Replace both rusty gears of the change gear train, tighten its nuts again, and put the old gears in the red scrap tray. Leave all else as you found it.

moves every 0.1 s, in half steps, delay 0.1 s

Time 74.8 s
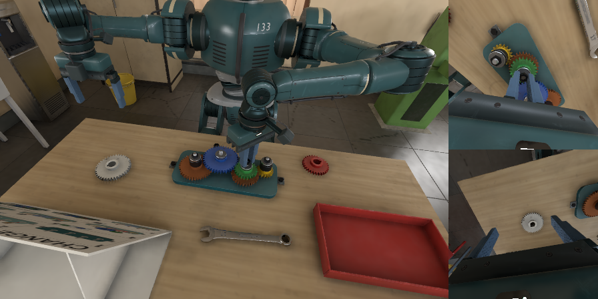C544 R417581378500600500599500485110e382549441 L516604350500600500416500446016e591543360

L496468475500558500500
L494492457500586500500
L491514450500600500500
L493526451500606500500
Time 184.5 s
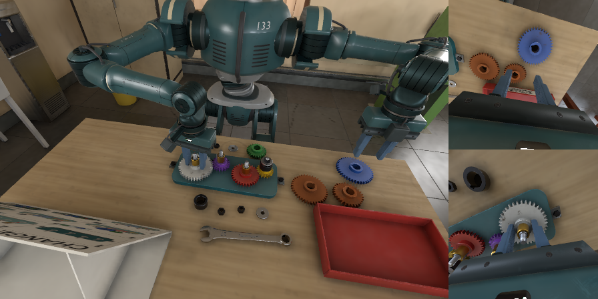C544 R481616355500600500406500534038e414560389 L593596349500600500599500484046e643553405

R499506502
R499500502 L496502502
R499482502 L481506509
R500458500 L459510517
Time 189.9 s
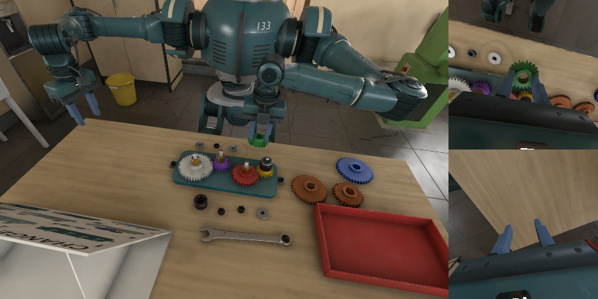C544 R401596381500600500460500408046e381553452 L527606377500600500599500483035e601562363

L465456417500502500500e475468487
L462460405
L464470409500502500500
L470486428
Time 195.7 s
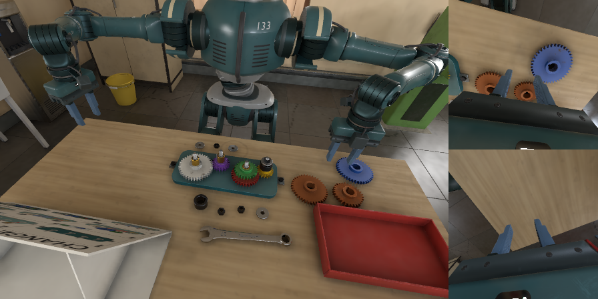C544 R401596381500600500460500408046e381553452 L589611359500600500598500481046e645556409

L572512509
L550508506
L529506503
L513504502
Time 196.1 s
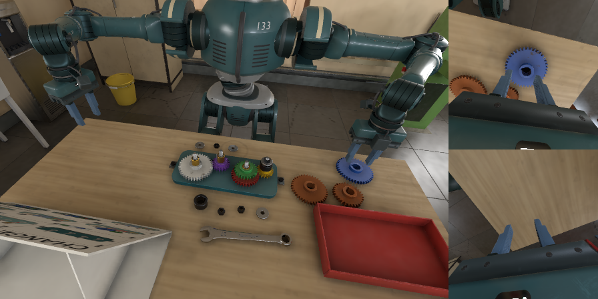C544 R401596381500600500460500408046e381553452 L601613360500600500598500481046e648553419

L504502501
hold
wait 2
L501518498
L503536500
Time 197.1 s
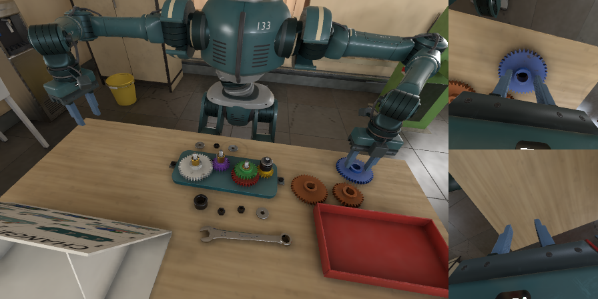C544 R401596381500600500460500408046e381553452 L601620360500600500598500481046e648554418

hold
hold
L500500500500500500479
hold
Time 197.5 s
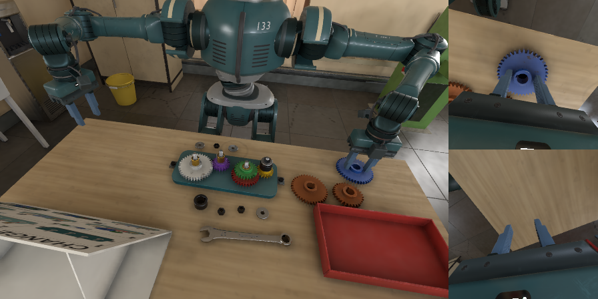C544 R401596381500600500460500408046e381553452 L602620360500600500598500481040e648554418

hold
hold
L500496500
L500484500
L500468500
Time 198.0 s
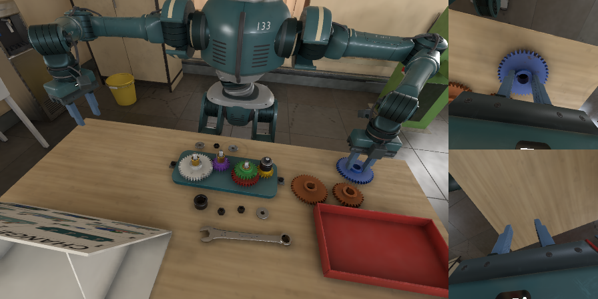C544 R401596381500600500460500408046e381553452 L602620360500600500598500481035e648554418

L498458499
L498456499
L500470500
hold
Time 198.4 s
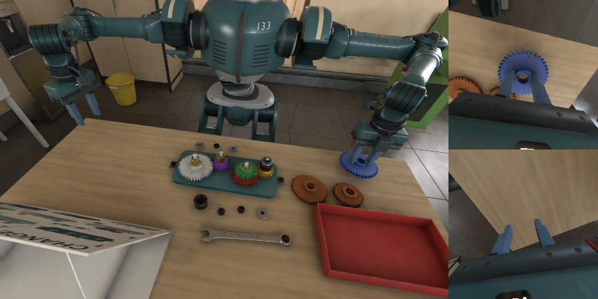C544 R401596381500600500460500408046e381553452 L601613360500600500598500481035e648553419

hold
hold
L497476500
L490456500
L468450500
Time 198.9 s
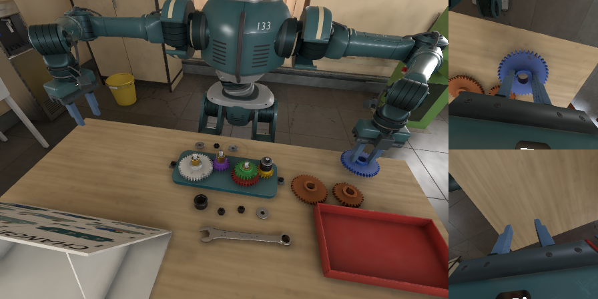C544 R401596381500600500460500408046e381553452 L601611360500600500598500481035e648553419

L442460499
L413472498
Re500502500 L395482500e470508413
L382484501
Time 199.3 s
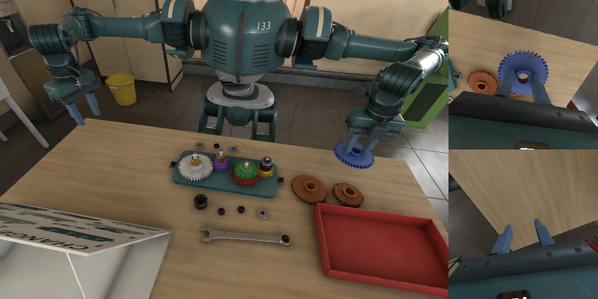C544 R401596381500600500460500408046e381553452 L587603360501600500598500481035e644555405

L381484500
L381486500
L379486498
L379484498e411498404
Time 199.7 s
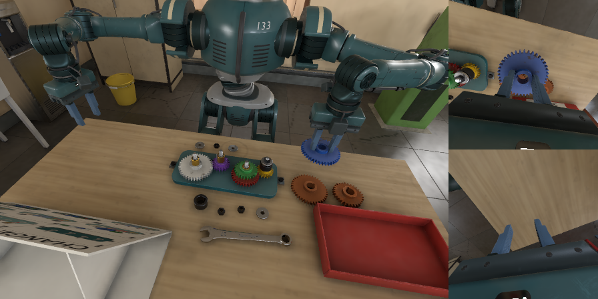C544 R401596381500600500460500408046e381553452 L565600360501600500598499481035e634557388

L376484499e404492411
L378484500
L381484500499498502500
L378484500
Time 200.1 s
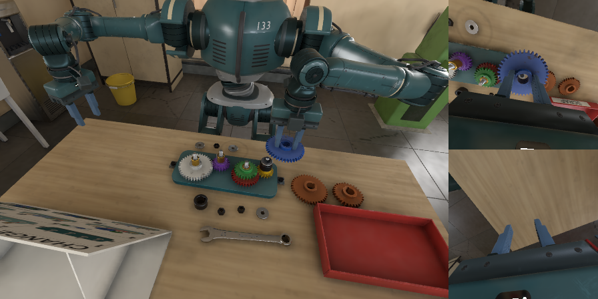C544 R401596381500600500460500408046e381553452 L536598360501600500598499482035e607556365

L381486500
L385486500
L395486500
L412496500
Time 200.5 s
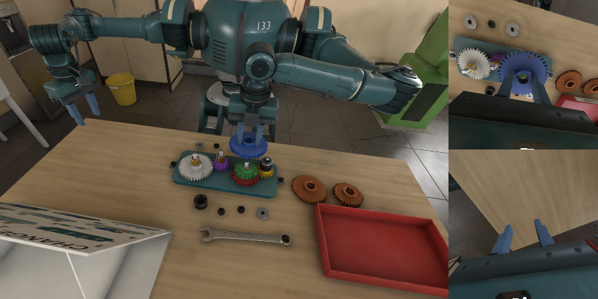C544 R401596381500600500460500408046e381553452 L512595360501600500598500482035e583554358

L430510500
L460532499
L481548499
L496542499
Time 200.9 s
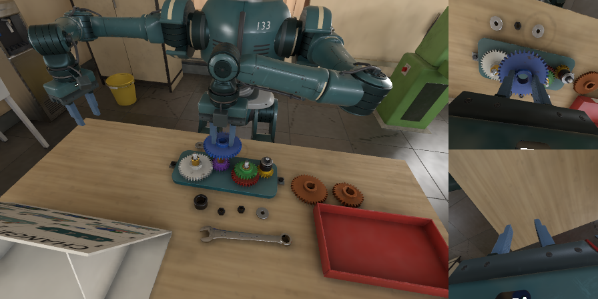C544 R401596381500600500460500408046e381553452 L499600360500600500598500482035e573557357

L502526501
L503510500
hold
hold
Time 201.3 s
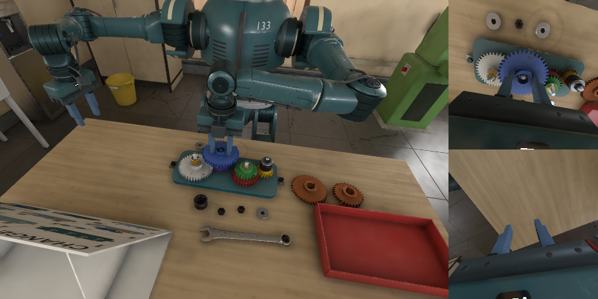C544 R401596381500600500460500408046e381553452 L499605360500600500598500482035e574559357

L500498500
hold
hold
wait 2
L499502502
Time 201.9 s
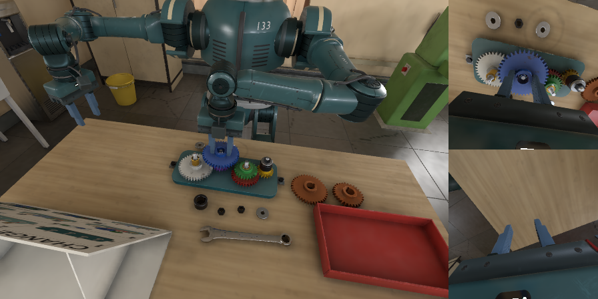C544 R401596381500600500460500408046e381553452 L499606360500600500598500482035e574559357

L500506503500498500500
L502508501
L501506498
L500506500
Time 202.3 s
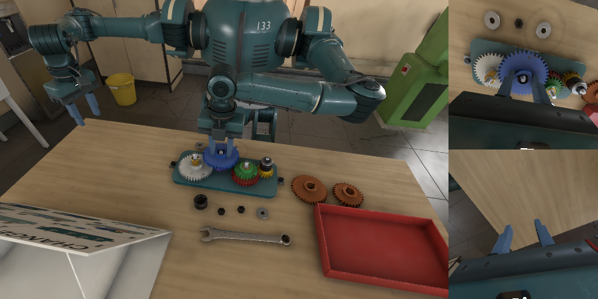C544 R401596381500600500460500408046e381553452 L499608360500600500599500483035e574560357

L500506500
L500506500
L500506500
L500506500
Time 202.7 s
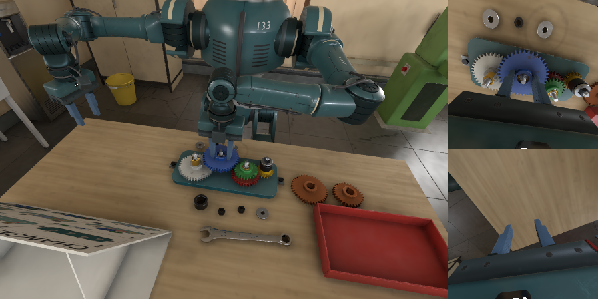C544 R401596381500600500460500408046e381553452 L499610360500600500599500483035e574561357

L500506500
L500506500
L500504500
hold
hold
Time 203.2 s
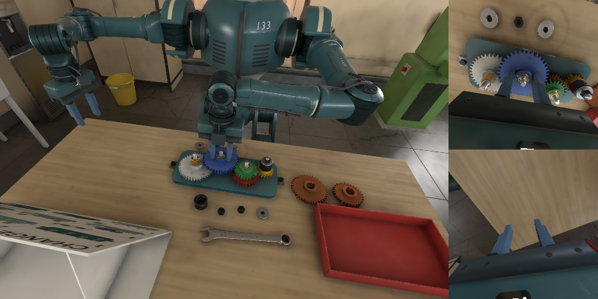C544 R401596381500600500460500408046e381553452 L499611360500600500599500483035e574562357

L500496500
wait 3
L500502500500500500514
L500504500500500500511
L500508500
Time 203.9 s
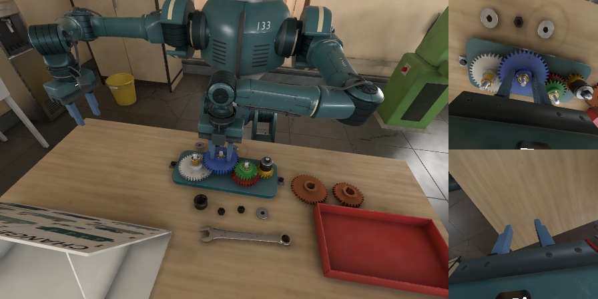C544 R401596381500600500460500408046e381553452 L499611360500600500599500483041e574562357

hold
L502500501
L502482501
L500458500
L497440498
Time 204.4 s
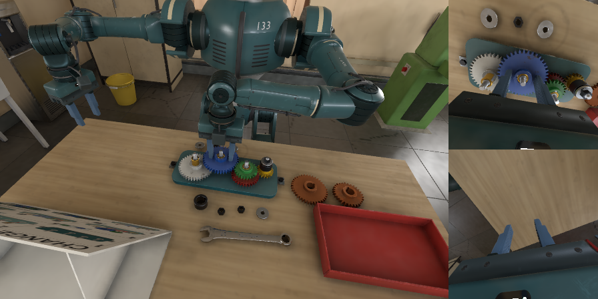C544 R401596381500600500460500408046e381553452 L499609360500600500599500483046e574560357

L492444487
L487472466
L480500445
L471528426
